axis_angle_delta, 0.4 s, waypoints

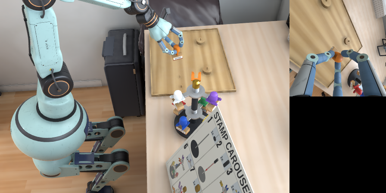R 483 55 864, 57 -10 -82, 24 -93 28, 23, tips 0 -18 146, 17 9 146, -18 10 146. Base. Camera 252 -887 1644, 6 67 -74, 98 -17 -7

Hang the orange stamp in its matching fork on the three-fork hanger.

position: 1.3 -8.0 4.3; rotation: 0.03 0.09 -1.00 10.0; gripper: 0.8; thumb: 0.0 0.8 -0.3; index: -1.0 -0.5 -0.4; middle: 1.0 -0.6 -0.4
base: 0.0 0.0 0.0
